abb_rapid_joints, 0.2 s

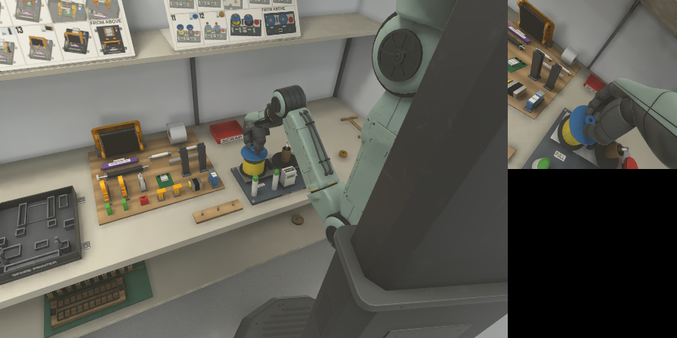R joints -24 -6 133 -3 -90 3, 456 177 130, 0 0 -100, 94 34 0, 16, tips 20 39 148, 31 75 149, 8 73 150, -13 52 68. Torso joints 628. Base. Camera -332 297 747, 74 -11 -67, -10 -99 6
MoveAbsJ [-23.8,-5.8,133.0,-2.5,-90.3,3.3], vmax, fine, tool0;
g_MoveTo 16.1;
Set_thumb [19.8,38.6,148.2];
Set_index [30.9,74.8,149.4];
Set_middle [8.5,72.8,149.5];
Set_ring [-13.4,52.2,67.7];
Set_torso [627.5];
Set_base [0.0,0.0,0.0];

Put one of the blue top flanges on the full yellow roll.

MoveAbsJ [-23.8,-6.9,131.5,-2.5,-87.6,3.5], vmax, fine, tool0;
g_MoveTo 0.6;
Set_thumb [19.1,50.2,145.0];
Set_index [30.1,70.6,148.2];
Set_middle [8.2,65.7,146.5];
Set_base [0.1,0.0,0.0];
